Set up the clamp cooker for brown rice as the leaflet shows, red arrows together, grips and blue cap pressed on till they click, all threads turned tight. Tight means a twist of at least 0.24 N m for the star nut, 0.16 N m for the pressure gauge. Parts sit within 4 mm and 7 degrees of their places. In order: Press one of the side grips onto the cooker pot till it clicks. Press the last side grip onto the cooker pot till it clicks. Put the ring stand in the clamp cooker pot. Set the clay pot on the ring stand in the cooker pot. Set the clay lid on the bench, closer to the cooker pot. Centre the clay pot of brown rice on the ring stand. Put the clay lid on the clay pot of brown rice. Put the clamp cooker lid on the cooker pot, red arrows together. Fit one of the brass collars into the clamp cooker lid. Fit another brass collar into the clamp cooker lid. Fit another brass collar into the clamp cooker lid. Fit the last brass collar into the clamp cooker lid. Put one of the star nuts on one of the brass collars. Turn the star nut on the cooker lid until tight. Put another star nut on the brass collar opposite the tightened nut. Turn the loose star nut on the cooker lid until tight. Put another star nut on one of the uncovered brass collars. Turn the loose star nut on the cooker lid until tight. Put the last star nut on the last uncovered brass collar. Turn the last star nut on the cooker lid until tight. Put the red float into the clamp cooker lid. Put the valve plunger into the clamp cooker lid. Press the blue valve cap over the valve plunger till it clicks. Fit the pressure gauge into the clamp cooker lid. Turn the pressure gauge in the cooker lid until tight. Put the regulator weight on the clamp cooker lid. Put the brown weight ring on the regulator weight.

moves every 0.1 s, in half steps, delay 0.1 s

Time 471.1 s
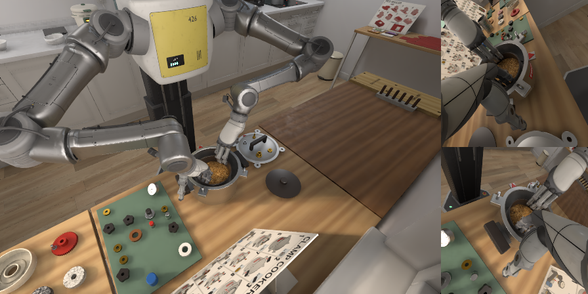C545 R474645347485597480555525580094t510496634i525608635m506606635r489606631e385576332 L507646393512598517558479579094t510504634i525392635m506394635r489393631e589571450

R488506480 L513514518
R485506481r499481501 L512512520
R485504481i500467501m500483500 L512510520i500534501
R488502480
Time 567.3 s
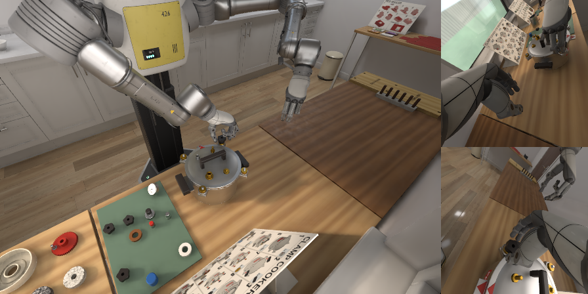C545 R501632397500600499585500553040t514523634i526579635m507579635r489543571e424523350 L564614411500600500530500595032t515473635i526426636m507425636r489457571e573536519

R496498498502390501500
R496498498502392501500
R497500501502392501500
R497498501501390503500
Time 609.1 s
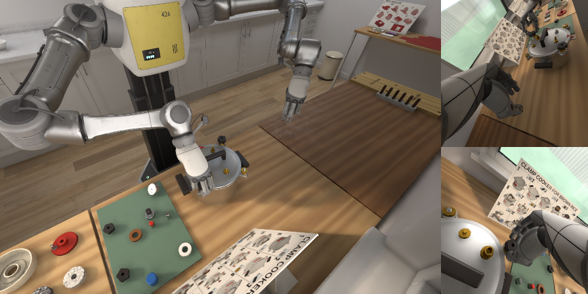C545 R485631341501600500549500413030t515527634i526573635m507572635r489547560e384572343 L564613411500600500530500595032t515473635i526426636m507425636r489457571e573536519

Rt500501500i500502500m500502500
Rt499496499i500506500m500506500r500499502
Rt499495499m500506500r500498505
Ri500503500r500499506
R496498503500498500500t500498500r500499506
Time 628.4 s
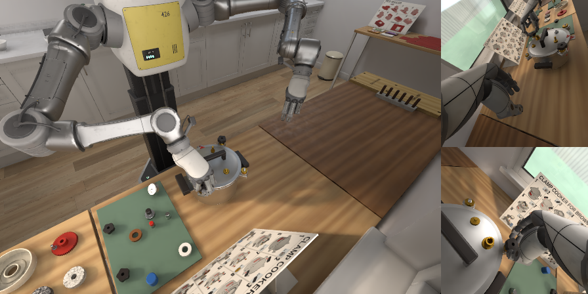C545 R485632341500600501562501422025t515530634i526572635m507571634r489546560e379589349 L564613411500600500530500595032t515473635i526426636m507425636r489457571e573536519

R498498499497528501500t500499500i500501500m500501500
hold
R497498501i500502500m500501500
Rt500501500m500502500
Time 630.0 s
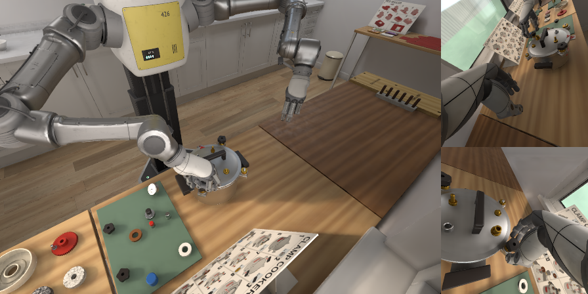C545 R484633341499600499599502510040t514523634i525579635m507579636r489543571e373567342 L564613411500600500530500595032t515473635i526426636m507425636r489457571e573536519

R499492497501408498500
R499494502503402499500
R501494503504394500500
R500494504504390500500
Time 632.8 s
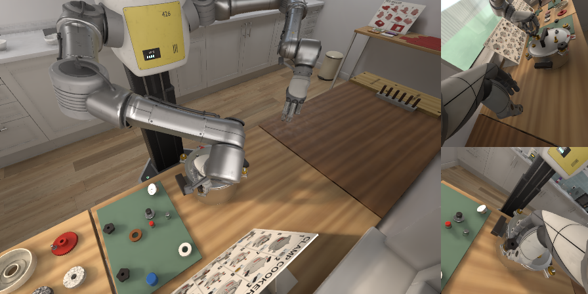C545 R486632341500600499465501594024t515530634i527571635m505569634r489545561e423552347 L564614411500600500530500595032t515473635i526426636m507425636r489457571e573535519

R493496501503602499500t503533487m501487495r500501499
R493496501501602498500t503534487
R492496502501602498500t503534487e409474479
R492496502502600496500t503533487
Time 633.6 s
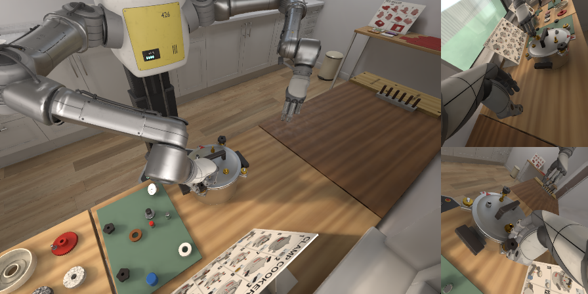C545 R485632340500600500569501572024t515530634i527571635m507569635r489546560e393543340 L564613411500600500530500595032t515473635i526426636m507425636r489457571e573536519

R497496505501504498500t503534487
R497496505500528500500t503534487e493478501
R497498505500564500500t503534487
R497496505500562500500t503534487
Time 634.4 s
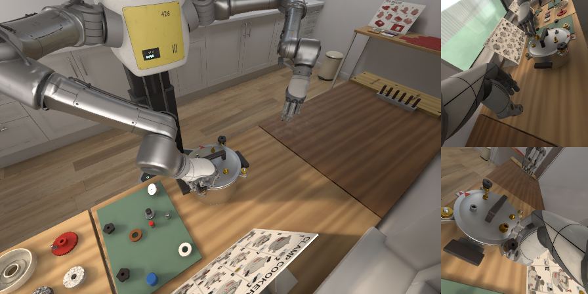C545 R484632341499600500590501544024t515530634i527570635m507570635r489546560e391533340 L564613411500600500530500595032t515473635i526426636m507425636r489457571e573536519

R501496503499514497500t504534487
R501498503498528499500t504534487
R501496503500528500500t504534487
Rt504534487
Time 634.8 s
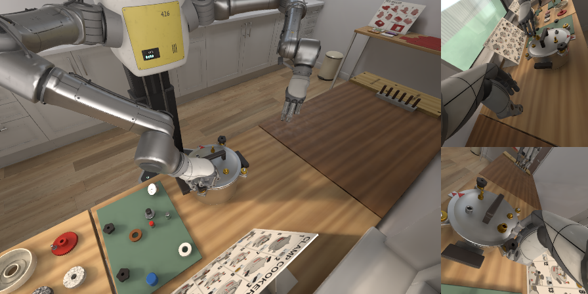C545 R484632341500600499594501534024t515530634i527570635m507570635r489546560e393529341 L564613411500600500530500595032t515473635i526426636m507425636r489457571e573536519

Rt504534486m499485493
Rt504534487 L497498501
Rt504530489i497486495m499487494
Rt501514496i498494498m500494498
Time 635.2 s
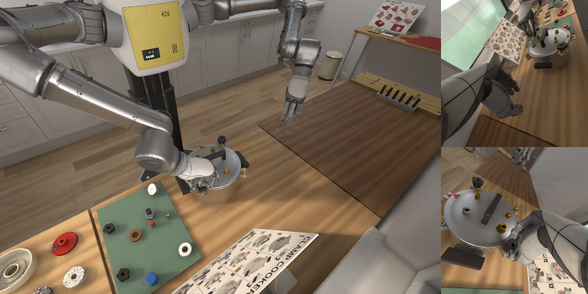C545 R484632341500600500595500531024t515529634i527569635m507570635r489546560e394525342 L564613411500600500530500595032t515473635i526426636m507425636r489457571e573536519

Rt500499500i499500500m500500501
Ri500501500m500501500
R499498502i500501500m500501500
Rt500501500i500501500m500501500
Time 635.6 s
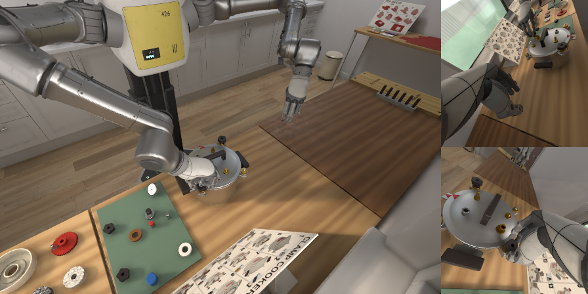C545 R485632341500600500595500531029t514526635i527571635m507571635r489546560e395525342 L564613411500600500530500595032t515473635i526426636m507425636r489457571e573536519

Rt500500499i500502500m500502500
Rt499496499i500506500m500506500r500499502
Rt499494499i499508500m500507500r500499505
Rt499496500i499506500r500499506
Rt500499500r500499506
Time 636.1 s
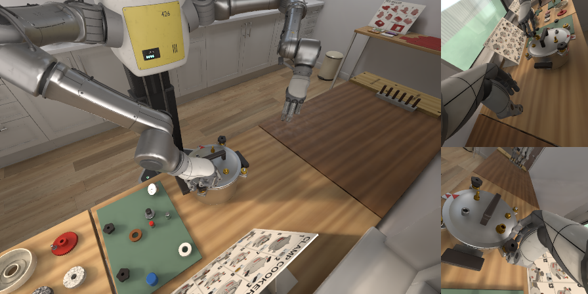C545 R485632341500600500595500530040t514522634i527578635m507577636r489545563e395525342 L564613411500600500530500595032t515473635i526426636m507425636r489457571e573536519

Rr500499505
Rt500502500r500499505
hold
hold
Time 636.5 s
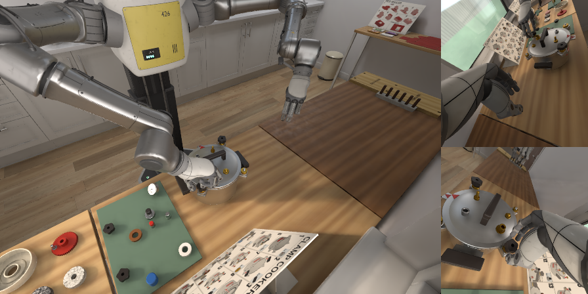C545 R485632341500600500595500530041t514522634i526579635m507579636r489544570e395525342 L564613411500600500530500595032t515473635i526426636m507425636r489457571e573536519

R497478501
R491458495500502500500t500499500i499501500m500502500
R468452474500510500500
R445464450500518500500e447484501
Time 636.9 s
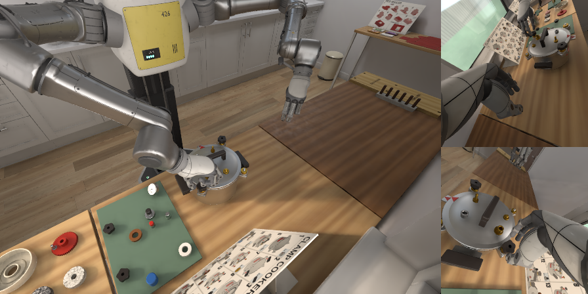C545 R484627339500600500596500529041t514522634i526580635m507580636r489544571e390521342 L564614411500600500530500595032t515473635i526426636m507425636r489457571e573535519

R428492435500522500500e444498499
R423520427500524500500e447518497
R422538425500524500500e453530495
R424542426500524500500e457536495
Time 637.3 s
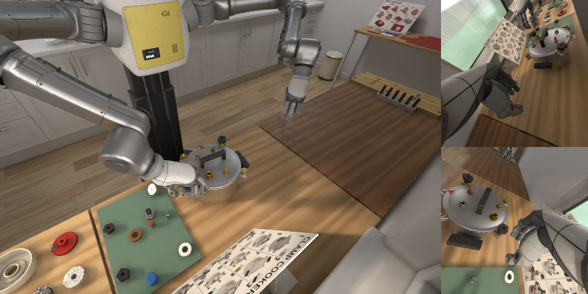C545 R472626328500600500599500516042t514522634i525580635m507581636r489544571e381521342 L564613411500600500530500595032t515473635i526426636m507425636r489457571e573536519

R426542427500526500500e461534497
R425544428500526500500e465538497
R425542428497524501500e464540499
R427542429497524501500e469542499
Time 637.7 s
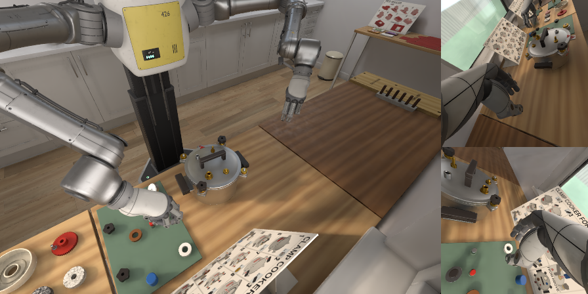C545 R454636310500600501600500495042t514522634i525580635m507581636r489544571e369530342 L564613411500600500530500595032t515473635i526426636m507425636r489457571e573536519

R425542428498526499500e471546498
R427542429498526499500
R427542429500524500500
R434540436500522500500
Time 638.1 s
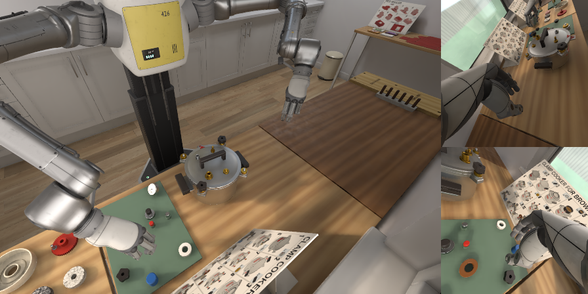C545 R439645295500600500597500477042t514522634i525580635m507581636r489544571e362540342 L564613411500600500530500595032t515473635i526426636m507425636r489457571e573535519

R451538456497516501500
R472532476497510501500
R489518492
hold
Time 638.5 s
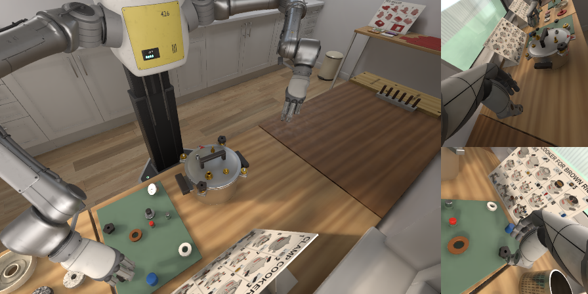C545 R430652287500600500595500468042t514522634i525580635m507581636r489544571e360546343 L563613411500600500530500595032t515473635i526426636m507425636r489457571e573535519

hold
hold
hold
hold
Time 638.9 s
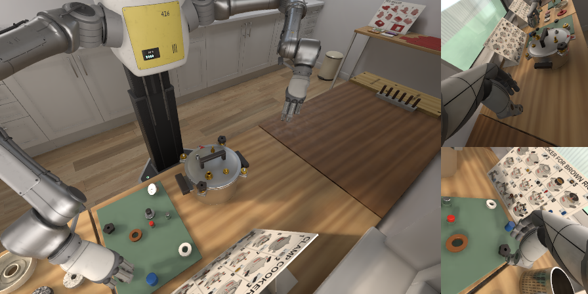C545 R430653286500600500595500468042t514522634i525580635m507581636r489544571e360546343 L564613411500600500530500595032t515473635i526426636m507425636r489457571e573535519

R501496503
R503496504
hold
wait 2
R499518502500502500500
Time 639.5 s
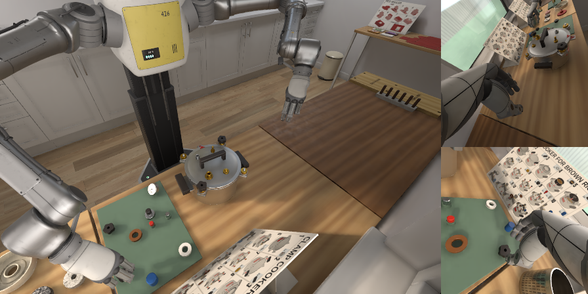C545 R430653286500600500595500468042t514522634i525580635m507581636r489544571e361546343 L564613411500600500530500595032t515473635i526426636m507425636r489457571e573535519

R497538501500504500500e523530494
R496548503e520538497
R498542504t500501500i500499500m500498499
R498528504t501505500i500495500m500494499
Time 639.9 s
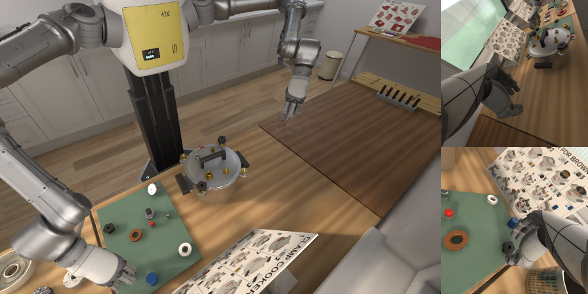C545 R430662286500600500594500466042t514522634i525580635m507580635r489544571e363552342 L564614411500600500530500595032t515473635i526426636m507425636r489457571e573536519

R501512503t501508500i500492500m500491500
R499502502t502510500i500490500m500489500
Rt500501500i500499500m499500500
Rt500509498i500496499m500497498r500500498
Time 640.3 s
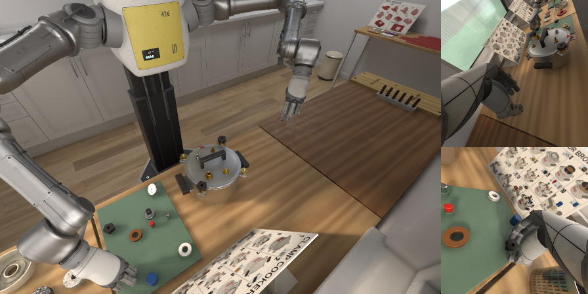C545 R430664286500600500594500466029t515528634i525573636m507572636r489544571e363554342 L564613411500600500530500595032t515473635i526426636m507425636r489457571e573536519

Rt501519494i499492497m499493496r500500497
R501494503t502524492i499488496m500489496r500500497
R502480508500498500500t502522493r500500497
R505462516500494500500t502522493i498487496m500489496r500500497
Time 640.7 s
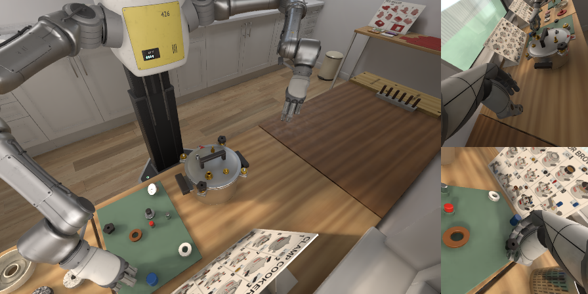C545 R430664286500600500594500466025t515531633i526573635m507572634r489544568e363554342 L564613411500600500530500595032t515473635i526426636m507425636r489457571e573536519

R513456536500482500500t502522493i498487497r500500497
R520458556500470500500t502522493r500500497
R524464569500464500500t502523493r500501497e485482503
R527468573500462500500t502523493r500501497
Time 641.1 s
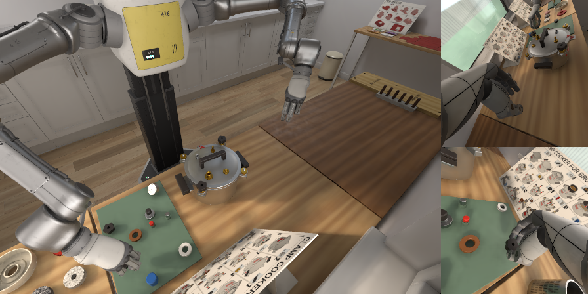C545 R433656294500600499598500481025t515530633i526572635m507572634r489544564e360549343 L564613411500600500530500595032t515473635i526426636m507425636r489457571e573536519

R529470574501462498500t502523493r500501497
R527470573503462499500t502523493m499490497r500501498
R524470574502462501500t502523493
R526470575502462501500t502523493r500502499e506494497
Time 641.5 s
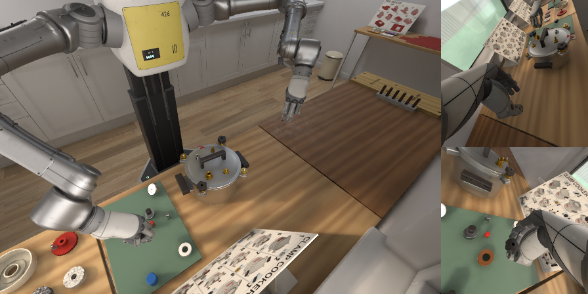C545 R439649311500600499599500511025t515531634i526572635m506572635r489546561e356545344 L564613411500600500530500595032t515473635i526426636m507425636r489457571e573536519

R529468574502460501500t502522493e511494497
R529468574502460501500t501522493e514496496
R526470575502462501500t501522493e516494495
R526470575503462499500t501522493e519496494
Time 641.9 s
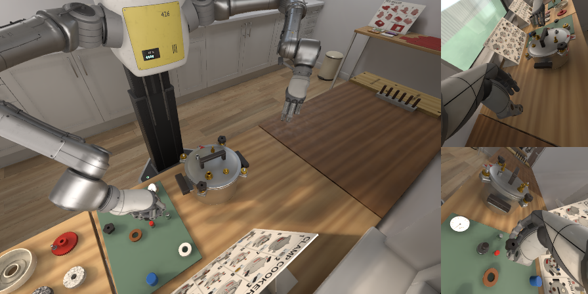C545 R444644324500600499594501535025t515531634i526572635m506572635r489547560e357543344 L564614411500600500530500595032t515473635i526426636m507425636r489457571e573536519

R527470573501460498500t501522493e524496493
R526470575500460500500t501522493
R527470573502462501500t501522493
R527470573502462501500t501522493
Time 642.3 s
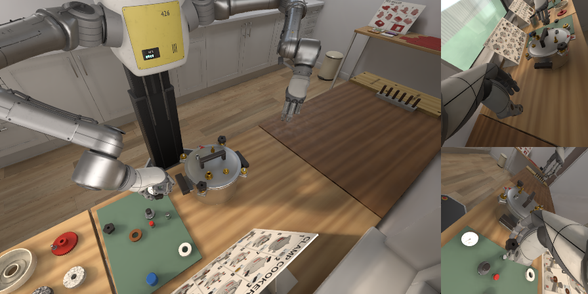C545 R451637341500600499579501562025t515531634i526572635m506572635r489547560e361540343 L564613411500600500530500595032t515473635i526426636m507425636r489457571e573535519

R527470573502462501500t501522493
R527470573502462501500t501522493
R525470572502462501500t501522493e545492492
R525470572500462500500t501522493
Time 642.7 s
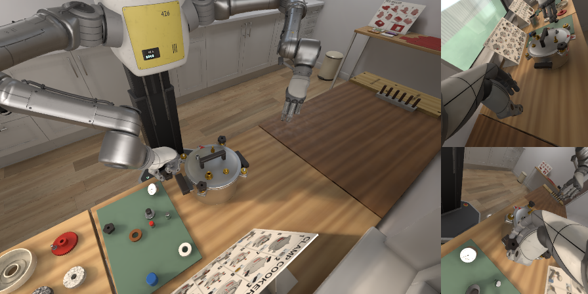C545 R456631355500600499559501581025t515531634i526572635m506572635r489547560e368539341 L564613411500600500530500595032t515473635i526426636m507425636r489457571e573536519

R525470572500462500500t501520494i498488497m501491497
R525472572502462501500t500518495i498489497m501492497
R524474569502464501500t500516495i498490497
R523478564502468501500t500515496i498491498m500493498e556500496
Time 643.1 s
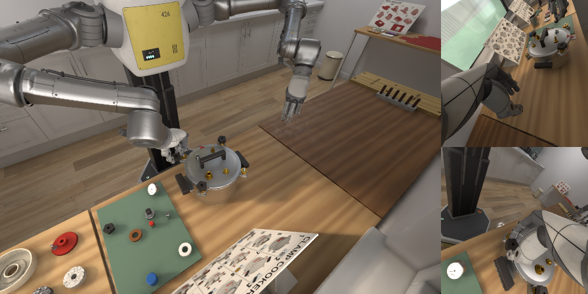C545 R462626370500600499535501594026t515530634i526572635m507572635r489547560e378538340 L564613411500600500530500595032t515473635i526426636m507425636r489457571e573536519

R516490547501476498500t500515496e547502498
R509504530501486498500t500516496
R501508514t500517495i499490497
R497502505502498501500t500518495
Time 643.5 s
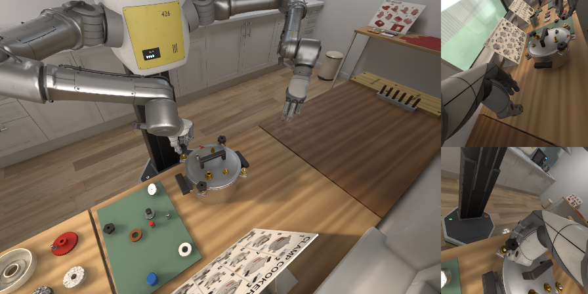C545 R465625377500600499523500597026t515530634i525573636m507572635r489547560e383538340 L564614411500600500530500595032t515473635i526426636m507425636r489457571e573536519

Rt500518495m499492497
Rt500518495
Rt500518494
Rt500518494
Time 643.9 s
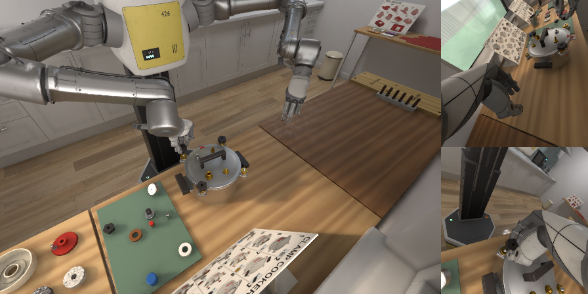C545 R465625377500600500523500597026t515530634i525572635m506571635r489547560e384538340 L564613411500600500530500595032t515473635i526426636m507425636r489457571e573536519

R496500500t500518494
Rt500518495
Rt500518495
Rt500518495
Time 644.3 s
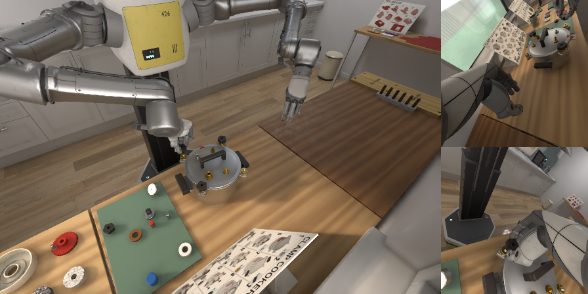C545 R464625377500600500523500597026t515530633i525572635m506572635r489547560e384538340 L564613411500600500530500595032t515473635i526426636m507425636r489457571e573536519

Rt500518495
Rt500518495
R500502500t500518495
R501510498t500518495
R500516500t500518495
R499518502t500518495
R499520502498500499500t500518495
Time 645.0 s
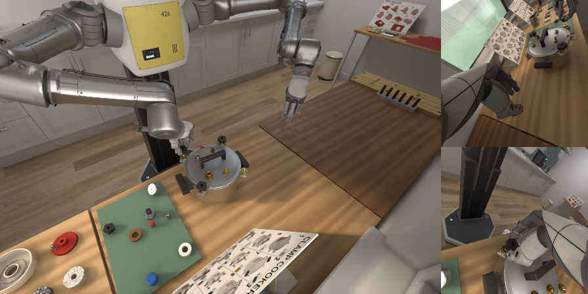C545 R465628377500600500523500597026t515530633i525572635m506572635r489547560e385540340 L564613411500600500530500595032t515473635i526426636m507425636r489457571e573536519

R497520501t500518495
R497514501t499518495
Rt499518495
Rt499517496m501493498
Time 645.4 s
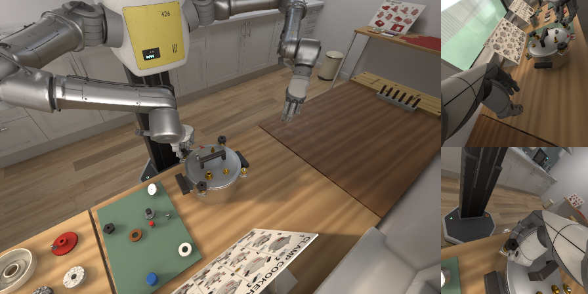C545 R465631377500600500523500597026t515530634i525572635m506571635r489547560e385542339 L564613411500600500530500595032t515473635i526426636m507425636r489457571e573536519

R498502499t500520494i499490497
Rt500522493i498488497m500491497
R497502501500524500500t500525491i498487496m499489496
R496504498498570499500t500526491i498486496e458472503
R496504498498592499500t500526491e454448505
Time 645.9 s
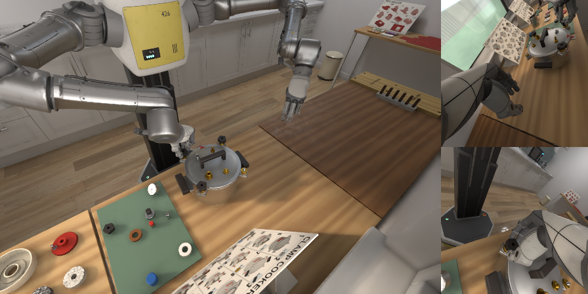C545 R465631377499600500535501594025t515530633i526572635m507571634r489547560e384542339 L564614411500600500530500595032t515473635i526426636m507425636r489457571e573536519

R496502498499582497500t500525492
R498502499501568498500t500525492m500489496
R499502502501562498500t500523493i498487497m500490497e446542503
R497502501501548498500t500511498i499494499m500496499
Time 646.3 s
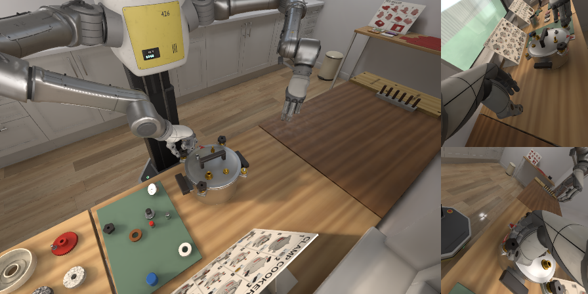C545 R465631377499600499580501561025t515530634i526572635m507571634r489547560e376534341 L564613412500600500530500595032t515473635i526426636m507425636r489457571e573536519

R496502500499530497500t500501500i500501500m500501500
R498502499499516497500t500500499i500501500
Ri500501500m500501500
Rt500500499i500501500
